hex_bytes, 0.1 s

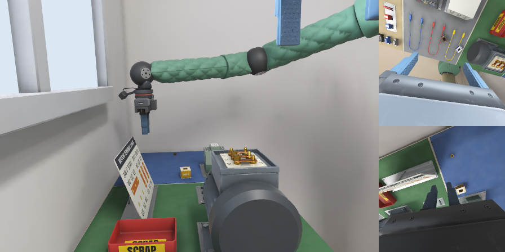R -167 182 1022, 1 100 0, 5 0 100, 24. L 104 -42 222, 0 100 0, -11 0 99, 110. Base. Camera 389, 0 16 99, 100 3 0

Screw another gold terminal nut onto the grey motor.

86D8A19188007FF794C8A800800800800800800000800800800
